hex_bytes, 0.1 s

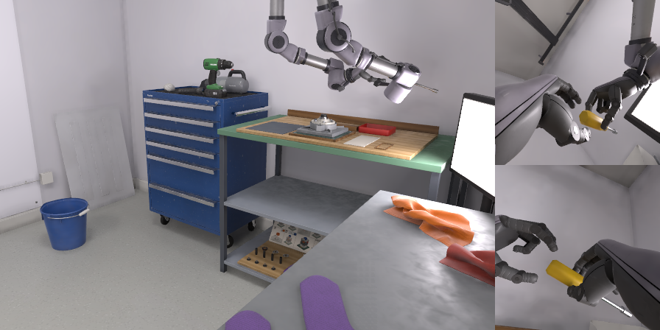R 631 109 1619, 31 35 88, 43 -88 19, 22, tips 15 27 124, 22 64 125, 5 64 125, -12 43 56, -28 40 51. L 570 91 1658, 87 24 -43, -5 91 41, 49, tips 15 -15 124, 23 -79 125, 5 -78 125, -11 -40 66, -27 -38 59. Base. Camera 1243, 0 29 96, 100 -1 0

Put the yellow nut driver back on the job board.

800800800800800800ED38008008008008008008008008008008008008008008007538587466B37CD7577DF800800800800800800800800800800800800800800800800800800
